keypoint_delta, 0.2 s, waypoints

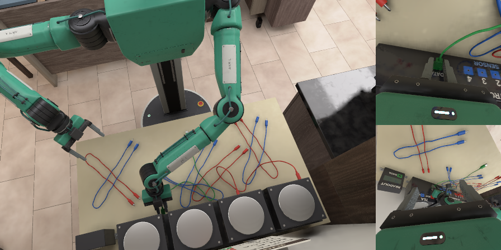R -397 841 291, 43 87 -25, 51 0 86, 98. L -151 1046 77, 10 86 -50, 98 1 22, 23. Base. Camera 1098, -4 91 40, 100 4 0

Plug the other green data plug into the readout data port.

R515509500535500544478500483 L498480516503500500494500499 B500500500
